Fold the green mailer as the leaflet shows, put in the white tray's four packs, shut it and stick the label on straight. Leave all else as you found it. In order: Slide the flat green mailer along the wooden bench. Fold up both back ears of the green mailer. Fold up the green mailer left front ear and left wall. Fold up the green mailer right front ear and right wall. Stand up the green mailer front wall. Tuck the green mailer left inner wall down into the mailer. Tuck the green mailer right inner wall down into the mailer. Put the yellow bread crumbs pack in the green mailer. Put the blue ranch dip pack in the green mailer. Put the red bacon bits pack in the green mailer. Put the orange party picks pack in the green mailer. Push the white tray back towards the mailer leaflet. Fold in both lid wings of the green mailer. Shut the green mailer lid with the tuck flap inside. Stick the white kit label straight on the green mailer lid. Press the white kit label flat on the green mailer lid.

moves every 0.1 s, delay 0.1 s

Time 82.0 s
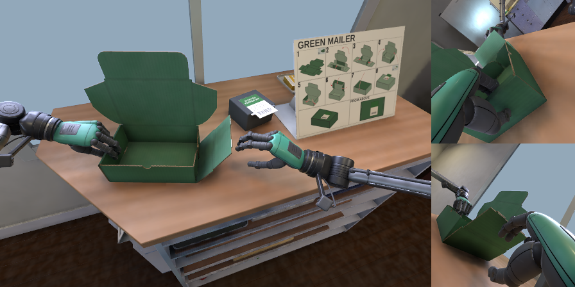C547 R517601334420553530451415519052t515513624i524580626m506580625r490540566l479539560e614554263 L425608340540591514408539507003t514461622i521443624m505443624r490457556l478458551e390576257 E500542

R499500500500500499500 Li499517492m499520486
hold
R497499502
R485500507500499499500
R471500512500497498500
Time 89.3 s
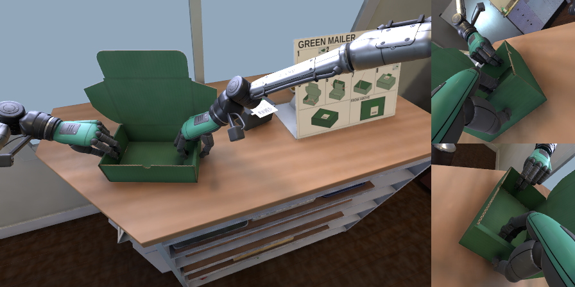C547 R484606339493600501400493502029t516531623i524575625m507575625r490540563l479539557e565513297 L425608340540591514408539507003t515460622i523442624m506442624r489457556l478458551e390576257 E500542

R502499500500501503500
R502499500500501503500
R502499501500500503500
R502499501
hold
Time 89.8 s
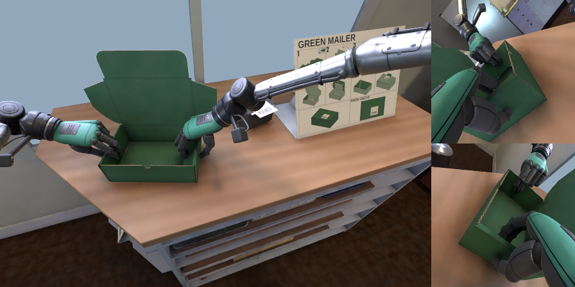C547 R484606339489599501401489502029t516531623i524574625m507575625r490540563l479539557e568515297 L425608340540591514408539507003t515460622i523442624m506442624r489457556l478458551e390576257 E500542

R501499501500500501500
hold
hold
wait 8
R501499501500500499500
R501499501500500498500
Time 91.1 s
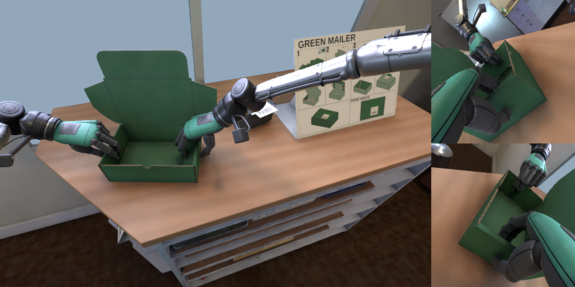C547 R484606339489599501401489502029t516531623i524574625m507575625r490540563l479539557e568515297 L425608340540591514408539507003t515460622i523442624m506442624r489457556l478458551e390576257 E500542

R500499501500500498500
R500500501500500498500
R501500501500500498500
R501499501500500498500i500496500
hold
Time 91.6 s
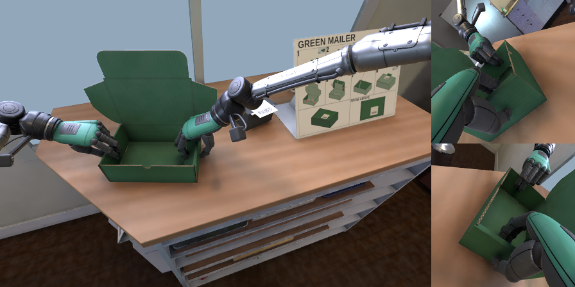C547 R484606339493600501400493502028t516531623i524574625m507574625r490540563l479539557e566513297 L425608340540591514408539507003t515460622i523442624m506442624r489457556l478458551e390576257 E500542

hold
Rt500501500i499496499m500496499
hold
Ri500496499
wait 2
Ri499496499
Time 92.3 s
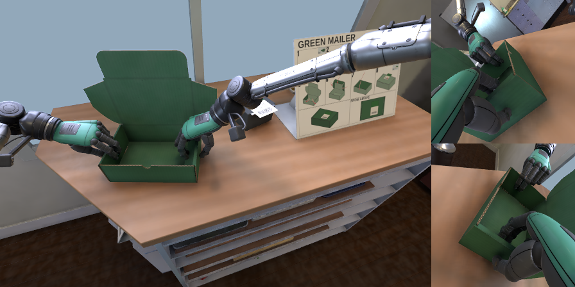C547 R484606339493600501400493502026t516532623i524573625m507573625r490540563l479539557e565513297 L425608340540591514408539507003t515460622i523442624m506442624r489457556l478458551e390576257 E500542

hold
Rt500501500
Ri500496500
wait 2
R501499501500500501500i499495499m499496499
R501499501500500502500
R501499501500500502500
R501499501500500502500
